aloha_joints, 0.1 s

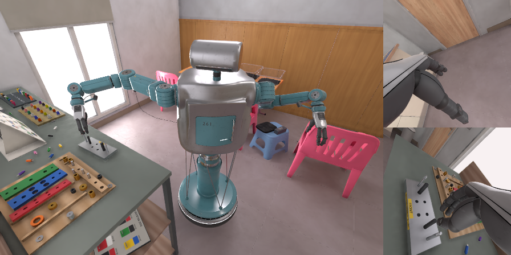R joints 97 137 -94 71 142 -80 -89, 101 -687 106, 15 3 -99, 95 26 15, 15, tips 15 32 124, 24 61 125, 6 62 125. L joints -42 19 88 124 90 -88 -37, 145 540 51, 0 0 -100, -100 0 0, 96, tips 15 12 123, 21 -106 124, 4 -106 125. Torso joints 217. Base. Camera 951 -137 676, -83 2 -56, 3 100 -1
[-0.738, 0.325, 1.543, 2.166, 1.570, -1.529, -0.651, 1.00, 0.015, 0.012, 0.123, 0.021, -0.106, 0.124, 0.004, -0.106, 0.125, 1.699, 2.391, -1.643, 1.231, 2.471, -1.392, -1.553, 0.15, 0.015, 0.032, 0.124, 0.024, 0.061, 0.125, 0.006, 0.062, 0.125, 0.217, 0.000, 0.000, 0.000]

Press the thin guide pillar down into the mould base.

[-0.738, 0.325, 1.542, 2.166, 1.568, -1.529, -0.651, 1.00, 0.015, 0.012, 0.123, 0.021, -0.106, 0.124, 0.004, -0.106, 0.125, 1.769, 2.383, -1.615, 1.154, 2.493, -1.481, -1.556, 0.15, 0.015, 0.032, 0.124, 0.024, 0.061, 0.125, 0.006, 0.063, 0.125, 0.217, 0.000, 0.000, 0.000]
